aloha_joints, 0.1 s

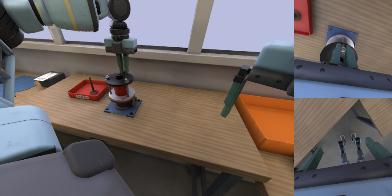R joints 153 9 -84 87 120 -101 82, 432 17 207, 0 0 -100, 0 -100 0, 110. L joints 15 122 26 93 120 -92 48, 465 469 163, 0 1 -100, 53 -85 0, 12. Torso joints 321. Camera 203 63 357, 57 58 -58, 71 -70 0
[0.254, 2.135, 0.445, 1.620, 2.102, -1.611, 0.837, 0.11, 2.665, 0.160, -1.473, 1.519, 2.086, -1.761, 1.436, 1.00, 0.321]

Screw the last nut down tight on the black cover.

[0.215, 2.098, 0.521, 1.618, 2.069, -1.653, 0.352, 0.00, 2.666, 0.161, -1.473, 1.521, 2.086, -1.760, 1.437, 1.00, 0.321]
